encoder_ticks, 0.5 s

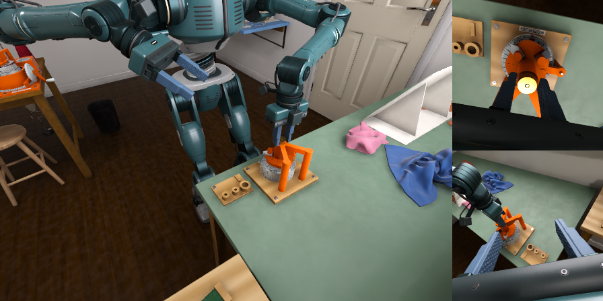R joints 80 92 -75 132 -82 37 -5, 428 -244 367, 61 57 -55, 68 -73 0, 80. L joints 80 10 -96 78 -98 81 -114, 476 -8 147, 0 0 -100, 7 100 0, 32. Torso joints 414. Base. Camera 852 -420 570, -66 38 -65, 52 85 -3
2955,3097,1196,3548,1117,2467,1988,80,2962,2162,959,2940,934,2966,748,32,414,0,0,2048

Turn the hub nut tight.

2955,3096,1197,3548,1115,2467,1990,80,2982,2214,993,2983,988,3011,876,36,414,0,0,2048
